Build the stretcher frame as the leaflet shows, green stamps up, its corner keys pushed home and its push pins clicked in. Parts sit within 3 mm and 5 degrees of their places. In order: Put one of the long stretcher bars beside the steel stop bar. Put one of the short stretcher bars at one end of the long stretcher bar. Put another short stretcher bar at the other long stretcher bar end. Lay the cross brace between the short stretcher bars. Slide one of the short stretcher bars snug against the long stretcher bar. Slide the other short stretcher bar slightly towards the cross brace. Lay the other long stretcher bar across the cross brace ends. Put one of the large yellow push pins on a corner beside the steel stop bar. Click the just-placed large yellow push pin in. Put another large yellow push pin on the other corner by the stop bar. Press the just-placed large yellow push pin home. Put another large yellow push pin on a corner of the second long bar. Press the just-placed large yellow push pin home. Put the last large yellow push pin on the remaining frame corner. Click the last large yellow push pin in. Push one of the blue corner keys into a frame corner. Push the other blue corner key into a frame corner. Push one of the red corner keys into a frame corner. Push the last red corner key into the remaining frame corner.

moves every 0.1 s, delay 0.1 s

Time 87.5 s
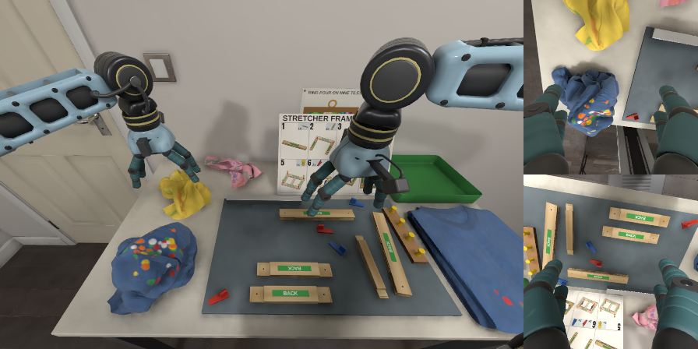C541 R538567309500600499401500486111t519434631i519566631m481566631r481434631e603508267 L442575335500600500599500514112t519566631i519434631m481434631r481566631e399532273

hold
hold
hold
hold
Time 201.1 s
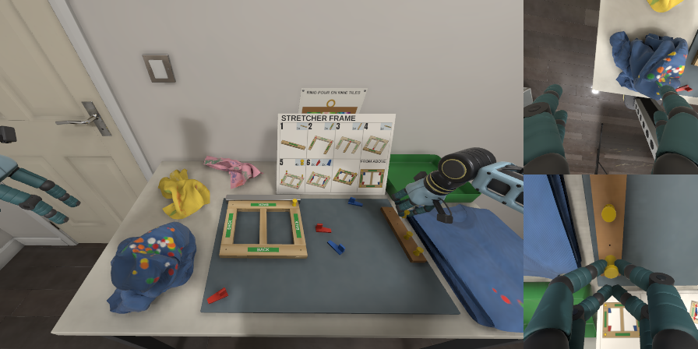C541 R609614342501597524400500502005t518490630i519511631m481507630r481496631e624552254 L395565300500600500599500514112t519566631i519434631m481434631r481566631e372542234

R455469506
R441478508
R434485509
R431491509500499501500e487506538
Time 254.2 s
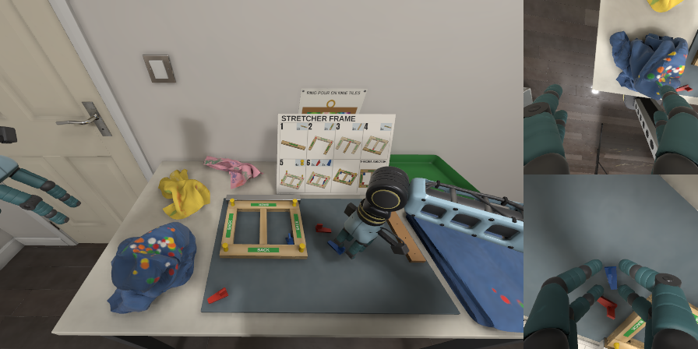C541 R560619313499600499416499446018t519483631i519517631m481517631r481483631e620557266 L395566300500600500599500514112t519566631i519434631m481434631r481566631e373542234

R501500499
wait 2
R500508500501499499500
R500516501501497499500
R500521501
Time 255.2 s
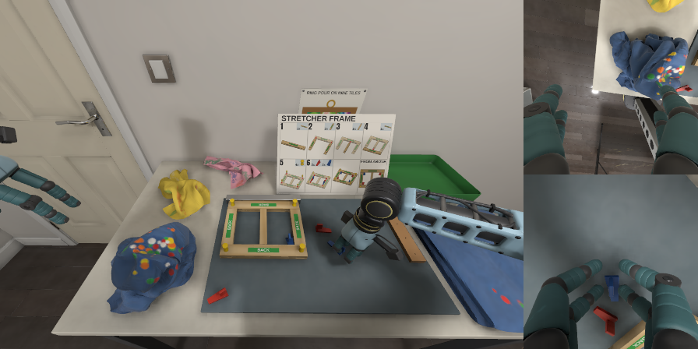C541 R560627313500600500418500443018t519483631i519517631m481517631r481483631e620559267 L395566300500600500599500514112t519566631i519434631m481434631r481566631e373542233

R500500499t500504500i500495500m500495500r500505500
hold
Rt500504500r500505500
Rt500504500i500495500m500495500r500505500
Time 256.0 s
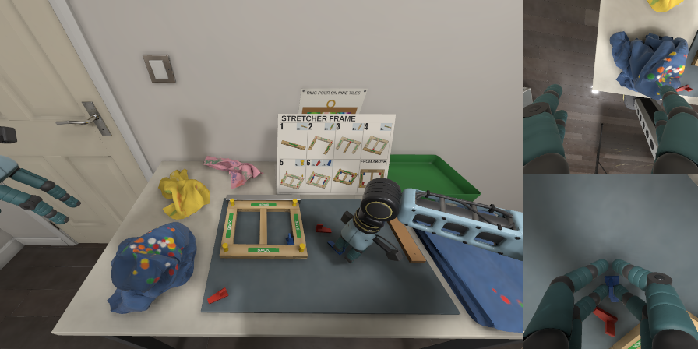C541 R560627313500600500418500443002t519491631i519509631m481510631r481490632e620559267 L395566300500600500599500514112t519566631i519434631m481434631r481566631e373542234

Rt500504500m500500499r500500499
Rt500501499i500497498m500494498r500506498
Rt500502499i500496498m500493498r500508498
hold
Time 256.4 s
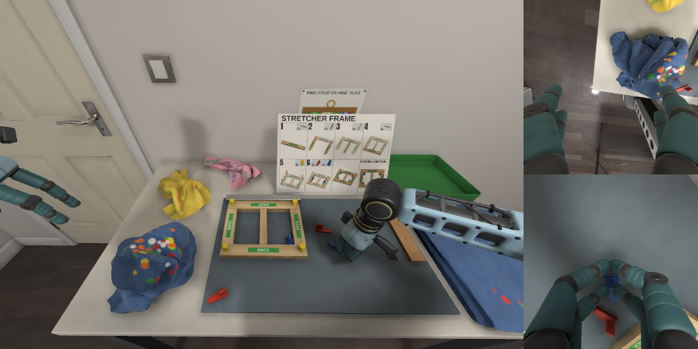C541 R560627313500600500418500443000t519493631i519506631m481510631r481491631e620559267 L395566300500600500599500514112t519566631i519434631m481434631r481566631e373542234

Ri500497498
hold
hold
R500491499
R498482500
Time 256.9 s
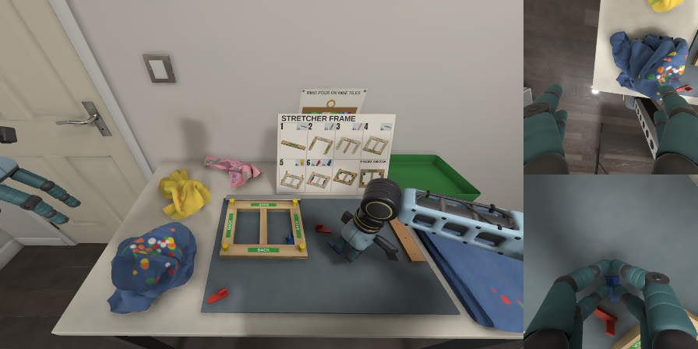C541 R560627313500600500418500443000t519493631i519506630m481510631r481491632e620559267 L395566300500600500599500514112t519566631i519434631m481434631r481566631e373542234

R488475503500503500500
R475474507500506500500
R458479512500509500500
R446486516500512500500e467512550
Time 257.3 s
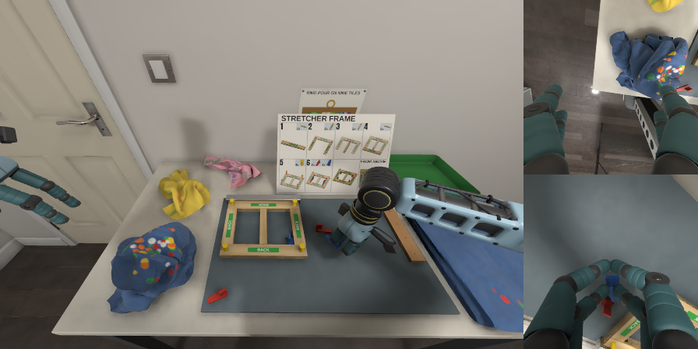C541 R555619315500600500415500447000t519493631i519506630m481510631r481491632e618558270 L395566300500600500599500514112t519566631i519434631m481434631r481566631e372542234

R438493518500514500500e459512554
R435497518500515500500
R434498518501515501500
R434499518501515501500
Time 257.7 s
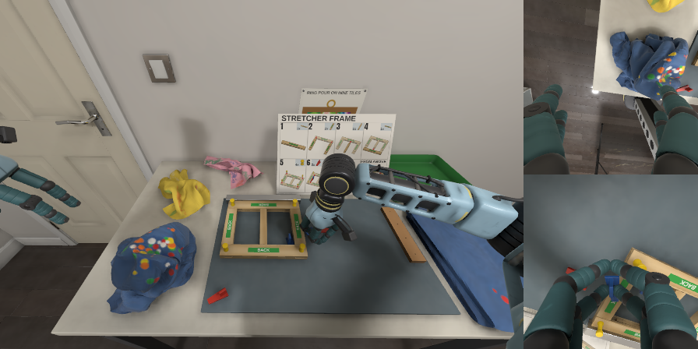C541 R535617321501600499408501461000t519493631i519506630m481510631r481491632e606562286 L395566300500600500599500514112t519566631i519434631m481434631r481566631e373542233

R434499519501514501500t500501499
R434500519501515501500
R434500519501515501500
R435500519501515501500
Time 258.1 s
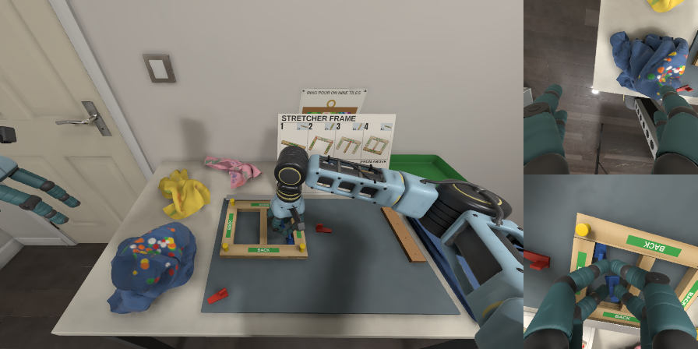C541 R513616327501600499403501477000t519493630i519506630m481510631r481491632e587566300 L395566300500600500599500514112t519566631i519434631m481434631r481566631e373542233

R435500519501515501500e434498517
R437500518501514501500
R446503515501512501500
R457505512501510501500
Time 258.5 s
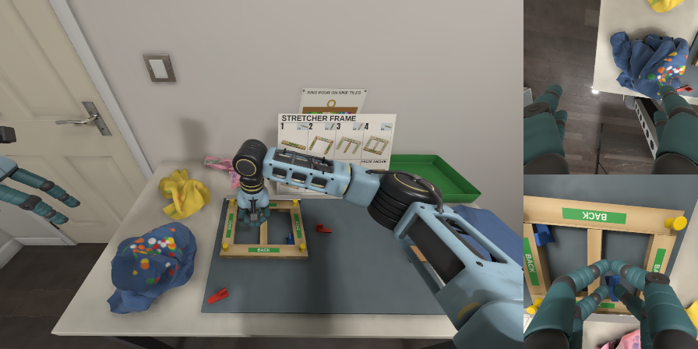C541 R491616334501600499400501494000t519493630i519506630m481510631r481491632e565566306 L395566300500600500599500514112t519566631i519434631m481434631r481566631e373542233

R474510508
R488513504
R497512502
hold
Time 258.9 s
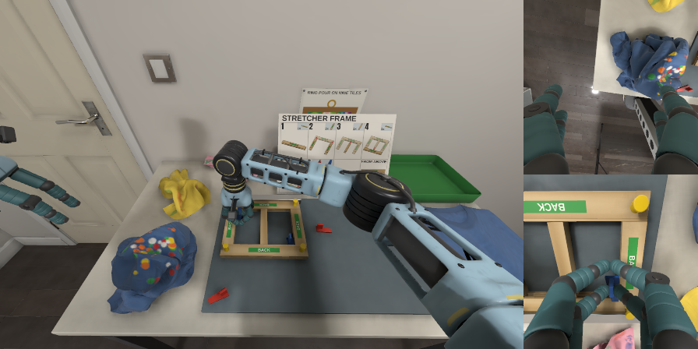C541 R482620337501600499400501501000t519493630i519506630m481510631r481491632e553566307 L395566300500600500599500514112t519566631i519434631m481434631r481566631e373542233

hold
R502500499
hold
hold
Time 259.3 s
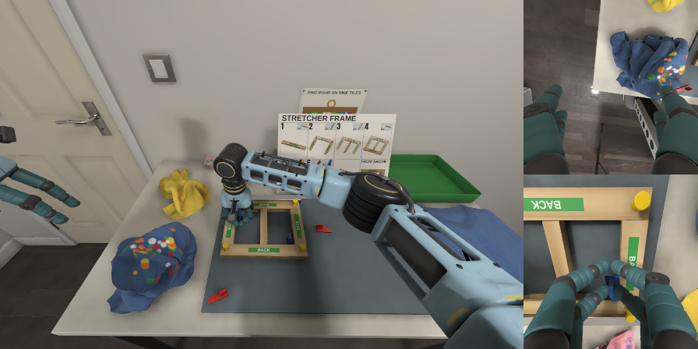C541 R482621337500600500400500501000t519493630i519506630m481510631r481491632e552567306 L395566300500600500599500514112t519566631i519434631m481434631r481566631e373542233

R502505500
R502510500501500500500
R501512503
R500510507
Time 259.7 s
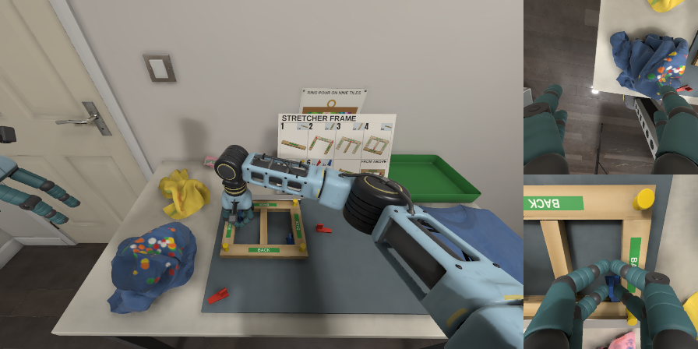C541 R482623337500600500400500501000t519493630i519506630m481510631r481491632e553568306 L395566300500600500599500514112t519566631i519434631m481434631r481566631e373542233

R500506511
R500502513
R500500512
R500499510
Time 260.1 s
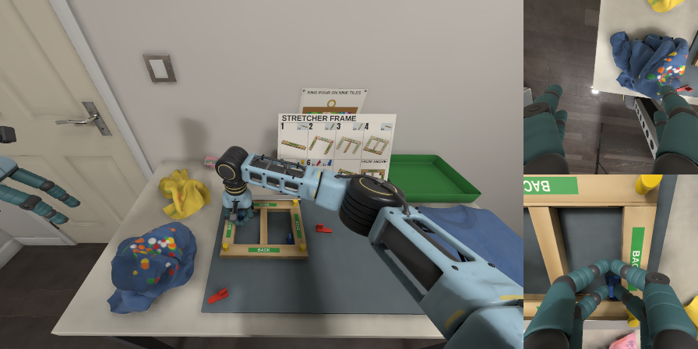C541 R482625341501600500400501501000t519493630i519506630m481510631r481491632e551568306 L395566300500600500599500514112t519566631i519434631m481434631r481566631e373542233

R501499506
hold
hold
hold
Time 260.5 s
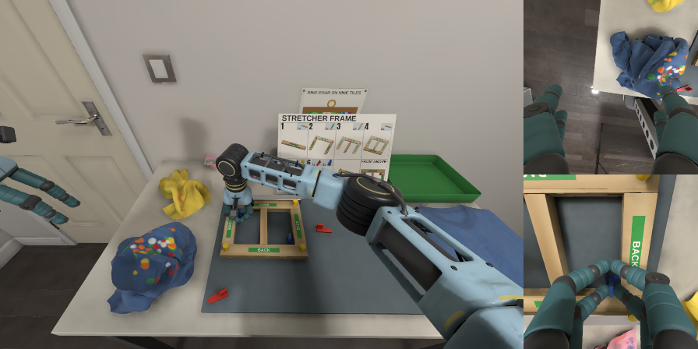C541 R482625343500600501400500501000t519493630i519506630m481510631r481491632e549568306 L395566300500600500599500514112t519566631i519434631m481434631r481566631e373542233

hold
Rt500499500i500500499m500497499r500503498
Rt500494500i500506500m500503499r500497499
Rt500492501i500510501m500506500r500493500
Rt500493501m500507500r500492500
Rm500505500r500494500
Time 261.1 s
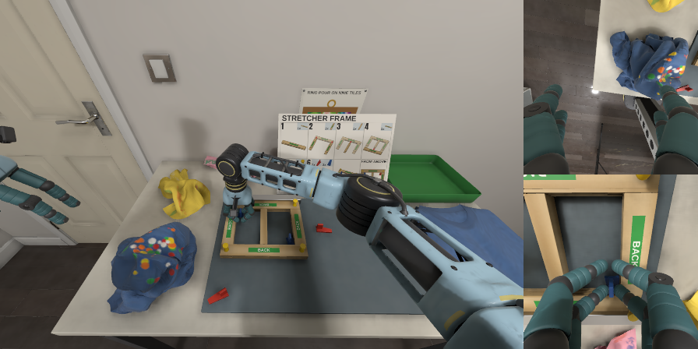C541 R482625343500600501400500501007t519488631i519511630m481512631r481489631e549568306 L395566300500600500599500514112t519566631i519434631m481434631r481566631e373542233

Rm500502500r500497500
hold
R501498499
R501491499
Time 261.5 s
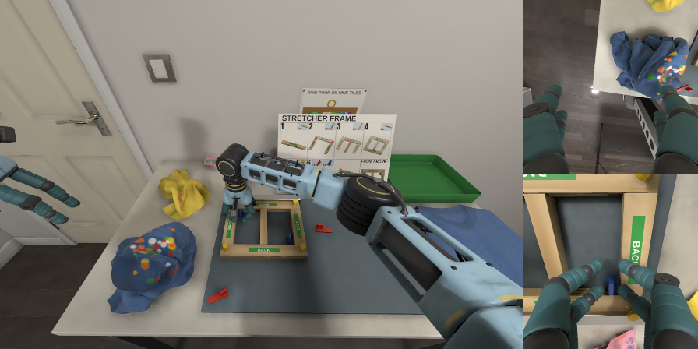C541 R482625343500600501400500501016t519484631i519516631m481517631r481483631e549568306 L395566300500600500599500514112t519566631i519434631m481434631r481566631e373542233

R503483499500501500500t500498500i500501500m500501500r500499500
R508480499500506500500
R515481498500511500500i500501500
R522487497500517500500
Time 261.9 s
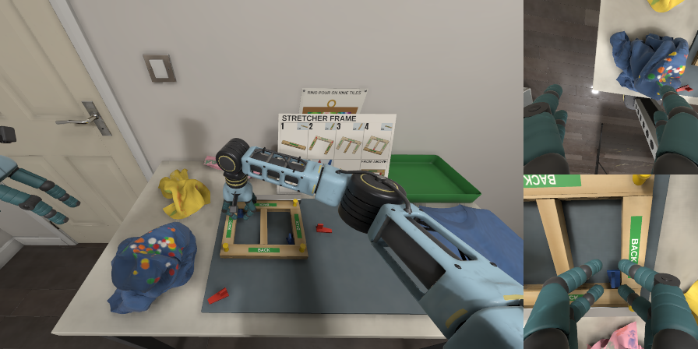C541 R483620343500600501400500504018t519482631i519517631m481517631r481483631e550566306 L395566300500600500599500514112t519566631i519434631m481434631r481566631e373542233

R527492496500520500500e526498501
R531497495500523500500e529500500
R531498495500524500500
R532499495499524500500
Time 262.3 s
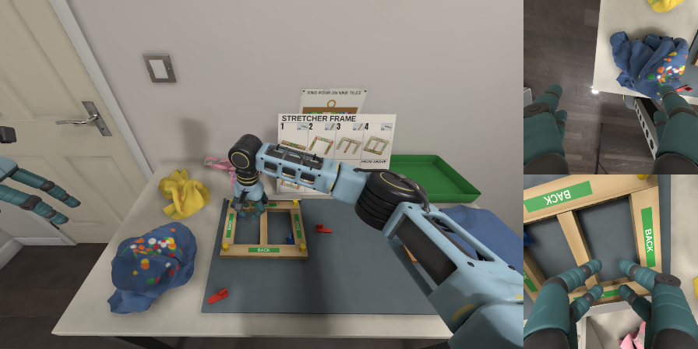C541 R492618342500600501404500527019t519482631i519517631m481518631r481482631e559566307 L395566300500600500599500514112t519566631i519434631m481434631r481566631e373542233

R531499495499524500500
R532500495499524500500
R532500495499524500500
R532500496500524500500
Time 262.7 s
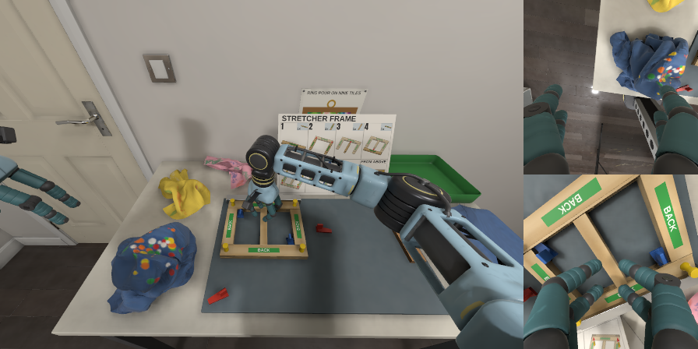C541 R502618340500600500415500553019t519482631i519517631m481518631r481482631e569567306 L395566300500600500599500514112t519566631i519434631m481434631r481566631e373542233

R531500496500524500500
R531500495500524500500
R531500495500524500500
R532499495500524500500
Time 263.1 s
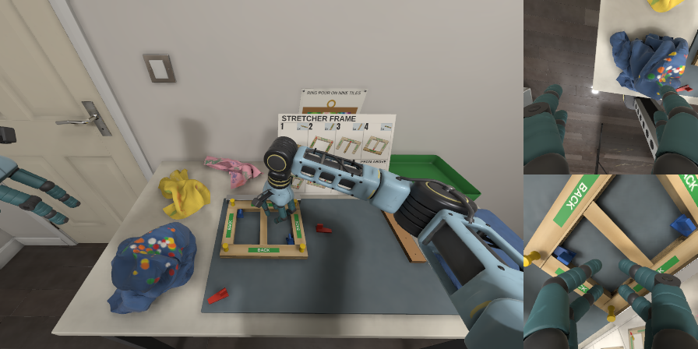C541 R512618339500600500433500574019t519482631i519517631m481518631r481482631e578568303 L395566300500600500599500514112t519566631i519434631m481434631r481566631e373542233

R532499495499524500500e525498490
R532499495499524500500
R531500496499524500500
R531500496500524500500
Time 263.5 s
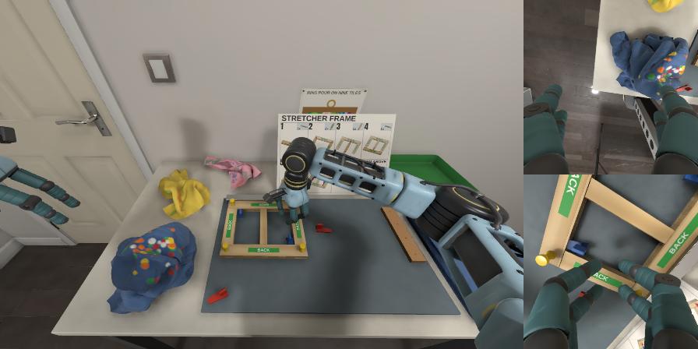C541 R522618338500600500457500590019t519482631i519517631m481518631r481482631e587568299 L395566300500600500599500514112t519566631i519434631m481434631r481566631e373542233

R531500496500524500500
R531500495500524500500
R531500495500524500500
R529500495500523500500
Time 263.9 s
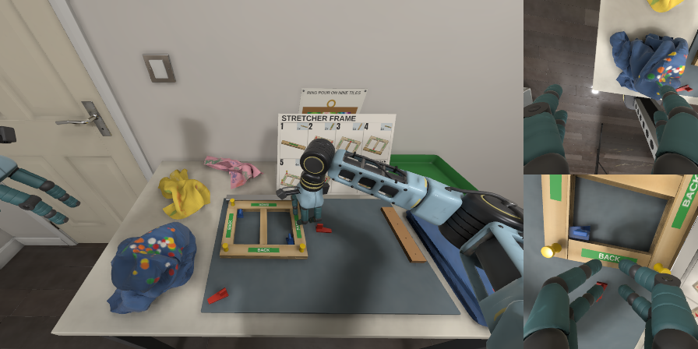C541 R532618337500600500483500599019t519482631i519517631m481518631r481482631e595568294 L395566300500600500599500514112t519566631i519434631m481434631r481566631e373542233

R526500496500520500500
R519502497500515500500
R512504497500509500500
R506504498
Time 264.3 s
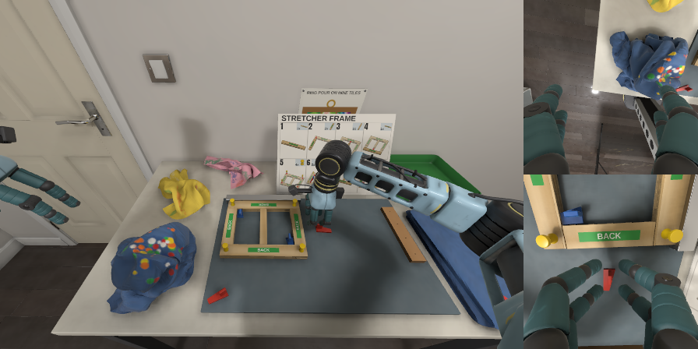C541 R540618336500600500505500600019t519482631i519517631m481518631r481482631e601568290 L395566300500600500599500514112t519566631i519434631m481434631r481566631e373542233

hold
R501501499500501499500
hold
hold
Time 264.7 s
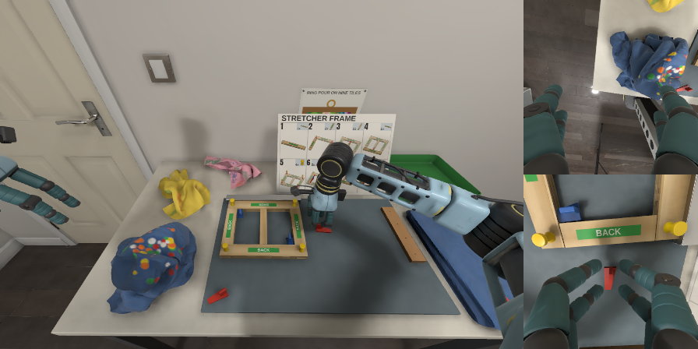C541 R541619335500600500508500600019t519482631i519517631m481518631r481482631e602568289 L395566300500600500599500514112t519566631i519434631m481434631r481566631e373542233

hold
R501508500500500501500
R501517500
R501521499
R501519499
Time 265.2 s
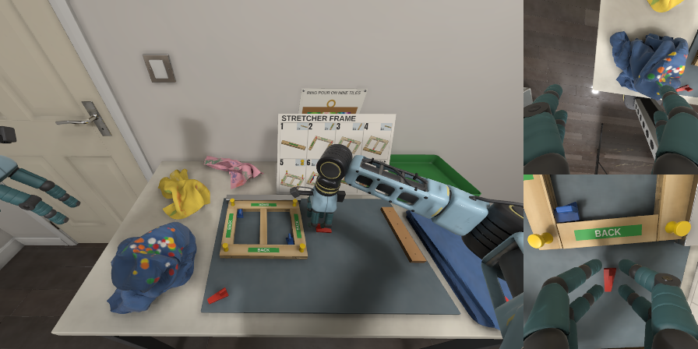C541 R541621336500600500508500600019t519482631i519517631m481518631r481482631e602569289 L395566300500600500599500514112t519566631i519434631m481434631r481566631e373542233

R500513498
hold
hold
Rt500506500i500495500m500495500r500506500
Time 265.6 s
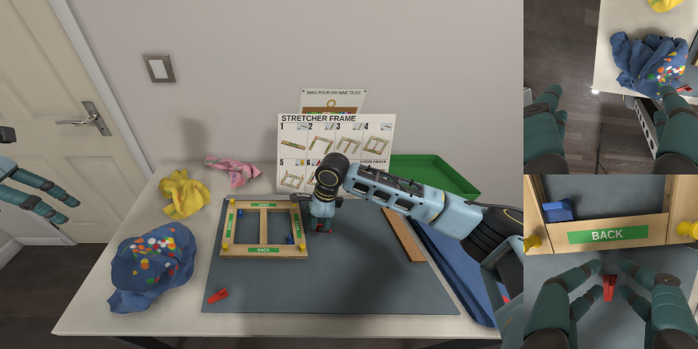C541 R541627335500600500508500600019t519482631i519517631m481518631r481482631e602570288 L395566300500600500599500514112t519566631i519434631m481434631r481566631e373542233

hold
Rt500506500i500495500m500495500r500506500
Rt500506500i500495500m500495500r500506500
Rt500506500i500495500m500495500r500506500
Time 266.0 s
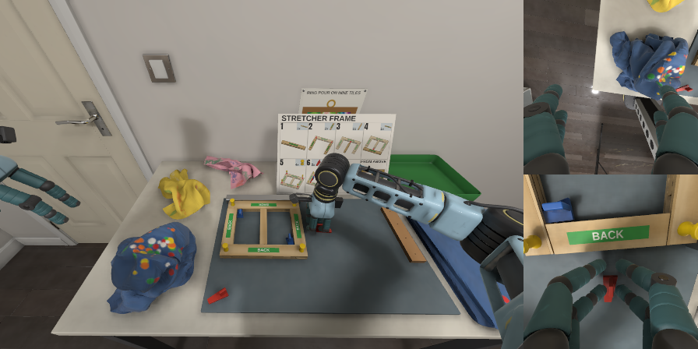C541 R541627335500600500508500600009t519488631i519513631m481513631r481488631e602570288 L395566300500600500599500514112t519566631i519434631m481434631r481566631e373542233

Rt500506500i500495500m500495500r500506500
Ri500495500m500499500r500501500
Rt500502499i500497499m500496498r500504498
R501500500t500506496i500490495m500489495r500512494
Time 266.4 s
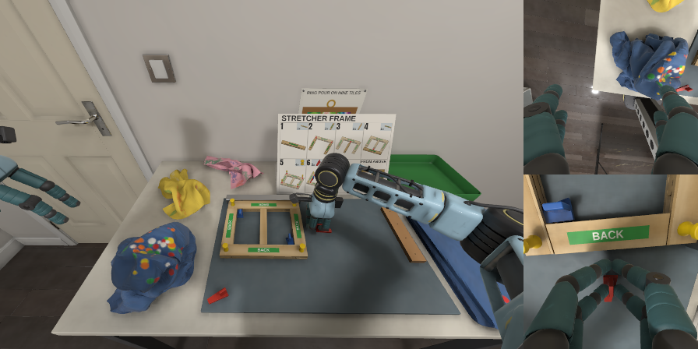C541 R541627335500600500508500600000t519494632i519508632m481511632r481491632e602570288 L395566300500600500599500514112t519566631i519434631m481434631r481566631e373542233

Rt500503498i500496497m500494497r500507497
hold
hold
R500492499500499500500m500494498
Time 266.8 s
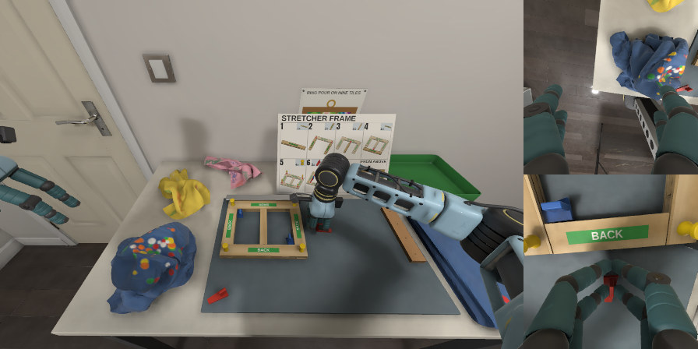C541 R541627335500600500508500600000t519495631i519508630m481510631r481492631e602570288 L395566300500600500599500514112t519566631i519434631m481434631r481566631e373542233

R499485499500497500500
R497482499500492500500
R495485499500487500500i500496499
R492491500500482500500t500502499i500497499e494494507
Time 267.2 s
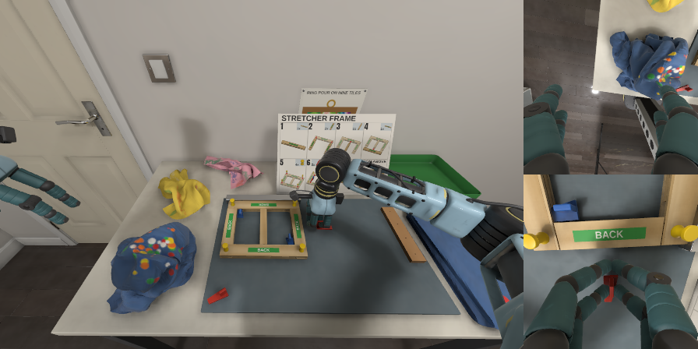C541 R541623335500600500503500600000t519495631i519508630m481510631r481492631e602569289 L395566300500600500599500514112t519566631i519434631m481434631r481566631e373542233

R491495500500479500500
R490498500500478500500
R490499500500477500500
R490500499500477500500
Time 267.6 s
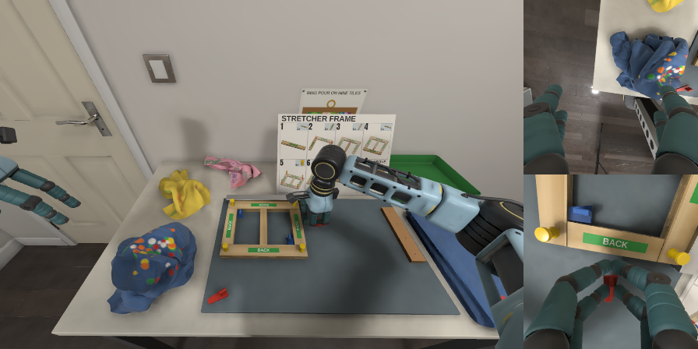C541 R537621336500600500479500598000t519495631i519508631m481510631r481492631e600568290 L395566300500600500599500514112t519566631i519434631m481434631r481566631e373542233

R490500500500477500500
R490499500500477500500
R490499500500477500500
R490499500500477500500
